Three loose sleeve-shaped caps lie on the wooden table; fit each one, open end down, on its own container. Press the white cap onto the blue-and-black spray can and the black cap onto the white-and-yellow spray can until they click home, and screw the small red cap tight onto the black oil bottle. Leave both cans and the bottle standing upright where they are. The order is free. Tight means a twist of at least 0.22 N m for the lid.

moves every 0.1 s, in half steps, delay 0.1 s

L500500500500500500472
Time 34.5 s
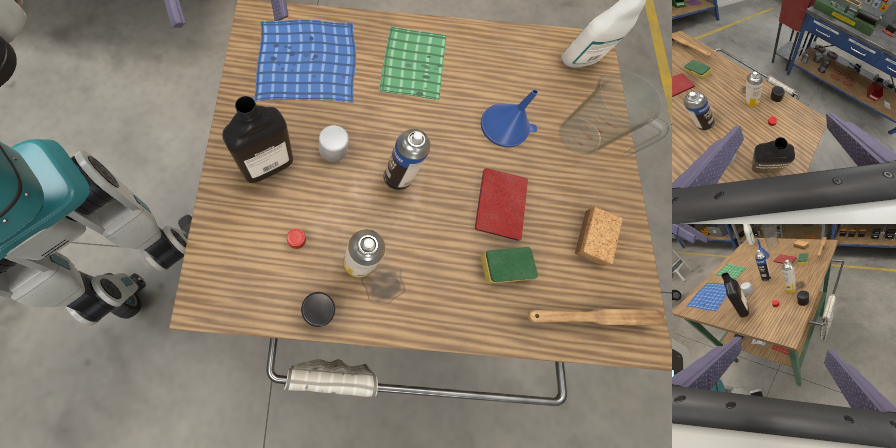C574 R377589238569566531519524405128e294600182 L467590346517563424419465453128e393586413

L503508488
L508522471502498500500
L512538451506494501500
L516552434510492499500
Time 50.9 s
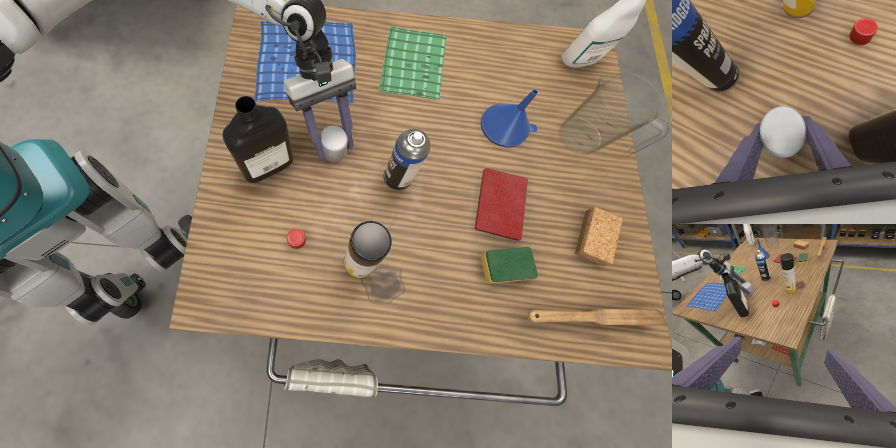C574 R377589238569566531519524405128e294600182 L502674346522586454410500457059e417606403

L525436495504478502500
L541426493505460505500e521480491
L545424496505450505500e526482487
L541426497506446503500e524482487
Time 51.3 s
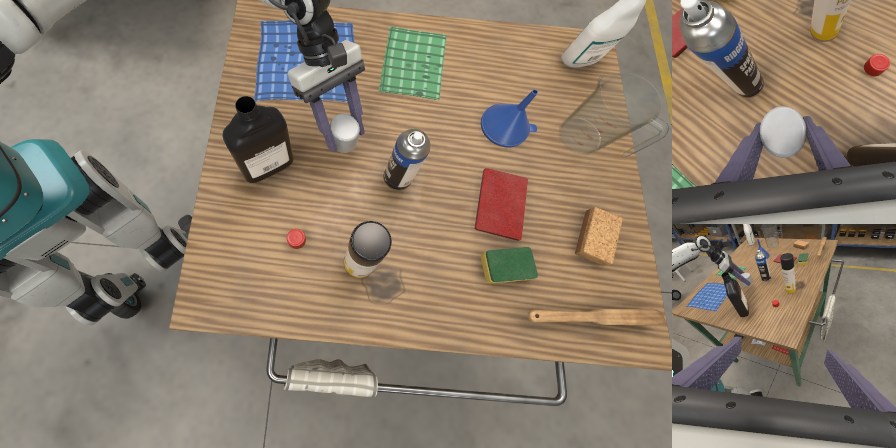C574 R377589238569566531519524405128e294600182 L509660345529588462421500439059e420603402

L532430500504446500500e520484488
L526430499502446500500e524484485
L524430499500444498500e524488483
L525428497499446496500
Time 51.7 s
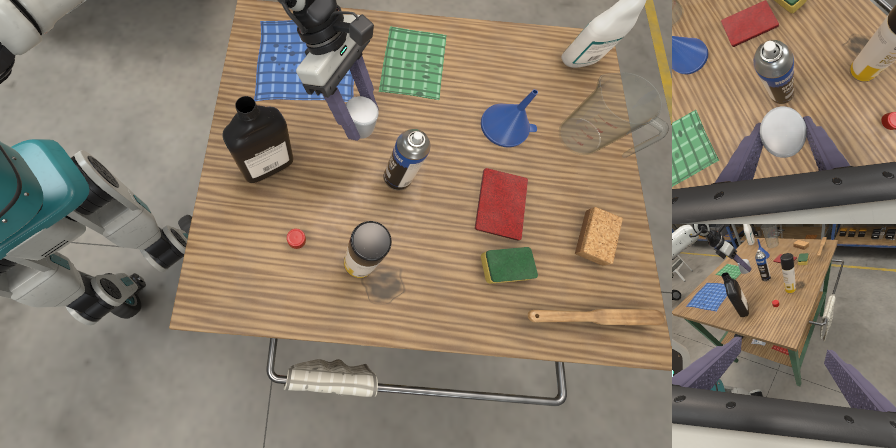C574 R377589238569566531519524405128e294600182 L516644345541589478452501412059e425599399

L531426492499448496500
L534430488499450496500
L534444484499460494500
L528460485499474494500
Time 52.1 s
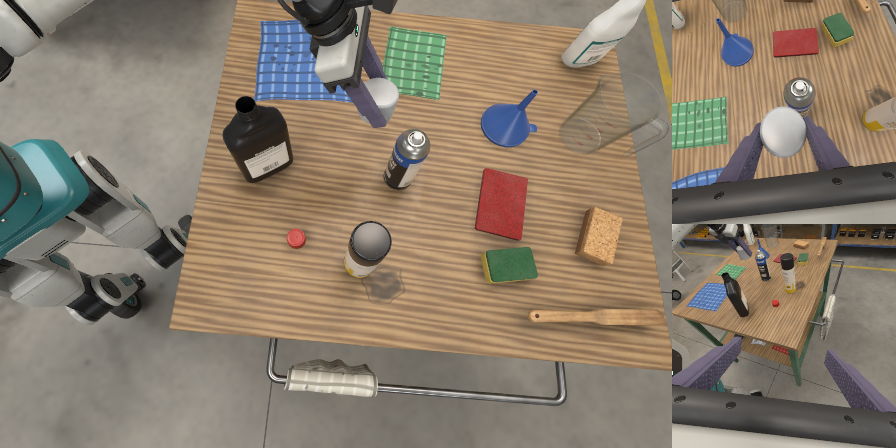C574 R377589238569566531519524405128e294600182 L522628343549587495488501401059e433595392

L515480492499488496500
L504494499
hold
hold
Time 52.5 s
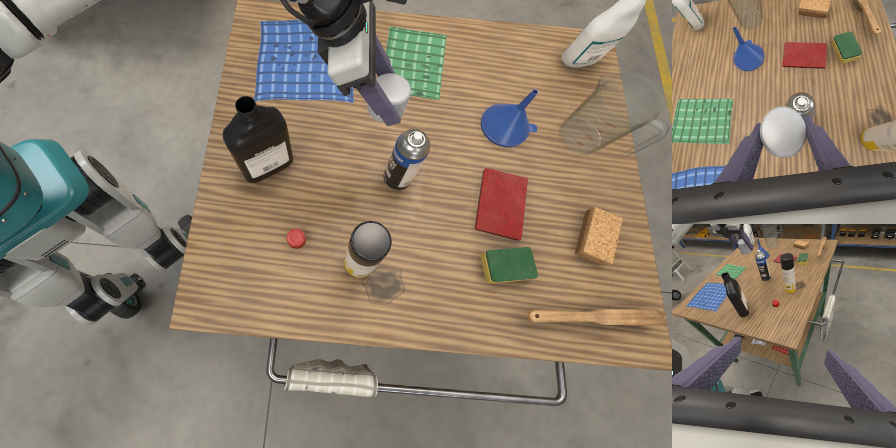C574 R377589238569566531519524405128e294600182 L525624341552586499497500400059e437593388

L520498486
L542498473
L557502461
L564508458
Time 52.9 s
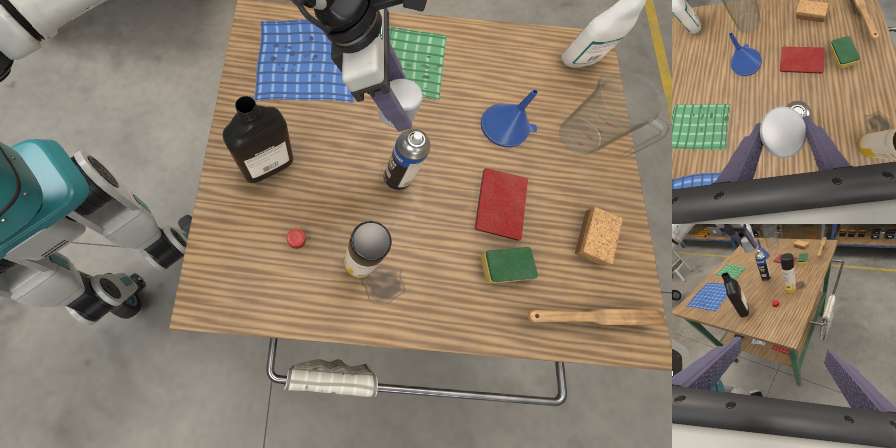C574 R377589238569566531519524405128e294600182 L531624337551586498496500400059e440591385

L548520468
L527530481
L511534493
L502536498
